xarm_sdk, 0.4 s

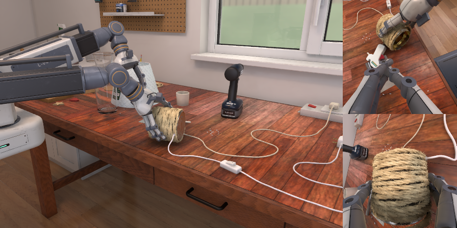R 418 576 72, 25 63 -74, 30 -78 -56, 112, tips 0 -64 146, 12 65 147, -12 66 148. L 251 606 157, 54 -10 -84, -39 -91 -15, 0, tips 0 -26 138, 12 -23 155, -12 -22 155. Camera 1012 -130 422, -59 74 -33, 78 62 0
right.set_servo_cartesian([418.1, 575.9, 71.6, -143.2, -22.2, 5.3])
right.set_gripper_position(756)
right.move_thumb(0.0, -63.9, 146.3)
right.move_index(11.5, 64.8, 147.3)
right.move_middle(-11.5, 66.1, 147.6)
left.set_servo_cartesian([251.3, 605.9, 156.7, -169.8, -31.7, -28.9])
left.set_gripper_position(0)
left.move_thumb(0.0, -26.1, 138.3)
left.move_index(11.5, -22.8, 155.2)
left.move_middle(-11.5, -22.1, 155.0)

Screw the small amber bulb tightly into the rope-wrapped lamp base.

right.set_servo_cartesian([418.6, 575.5, 73.0, -143.0, -22.0, 5.1])
right.set_gripper_position(850)
right.move_thumb(0.0, -76.7, 144.2)
right.move_index(11.5, 78.5, 143.3)
right.move_middle(-11.5, 80.0, 142.5)
left.set_servo_cartesian([251.3, 605.6, 156.9, -169.8, -31.7, -29.0])
left.move_thumb(0.0, -31.8, 133.2)
left.move_index(11.5, -18.6, 154.4)
left.move_middle(-11.5, -15.7, 154.9)
